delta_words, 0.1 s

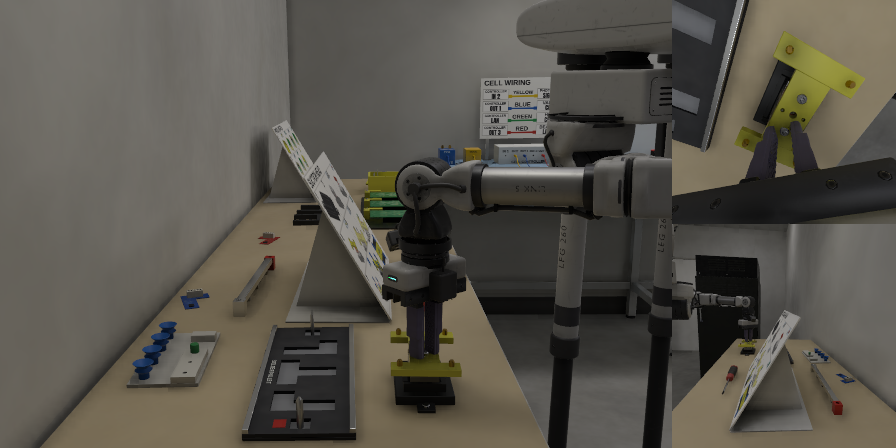R 113 363 871, 0 100 -1, 81 1 58, 18. Base. Camera 436, 0 21 98, 100 2 0

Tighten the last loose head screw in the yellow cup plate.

R right 0 ccw 26 B500500500
